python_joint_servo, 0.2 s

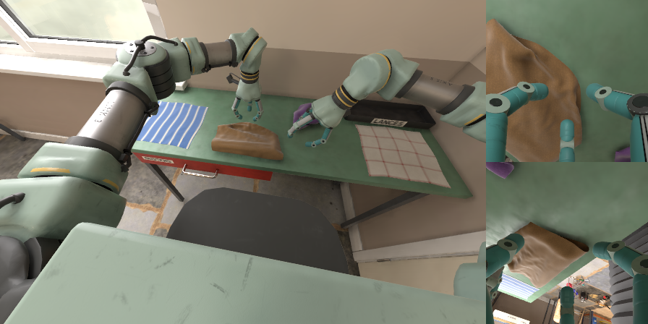R joints 91 42 -90 100 -99 82 32, 507 -113 839, 0 43 -90, -100 -1 0, 80, tips 0 -62 147, 36 21 147, -36 21 146. L joints 94 13 -100 62 -115 100 18, 621 82 804, 3 1 -100, 100 0 3, 50, tips 0 33 147, 29 -16 147, -29 -16 147. Torso joints 220. Base. Head 10 56. Camera 97 11 1243, 55 10 -83, 17 -99 0
right.servo_j([1.593, 0.725, -1.571, 1.752, -1.721, 1.428, 0.560])
right.gripper.move(0.080)
right.move_thumb(0.000, -0.062, 0.147)
right.move_index(0.036, 0.021, 0.147)
right.move_middle(-0.036, 0.021, 0.146)
left.servo_j([1.645, 0.224, -1.738, 1.085, -2.007, 1.744, 0.319])
left.gripper.move(0.050)
left.move_thumb(0.000, 0.033, 0.147)
left.move_index(0.029, -0.016, 0.147)
left.move_middle(-0.029, -0.016, 0.147)
torso.move(0.220)
base.move(0.000, 0.000, 0.000)
head.move(0.173, 0.976)

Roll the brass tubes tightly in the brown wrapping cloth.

left.servo_j([1.633, 0.225, -1.739, 1.081, -2.011, 1.733, 0.321])
left.gripper.move(0.051)
left.move_thumb(0.000, 0.034, 0.147)
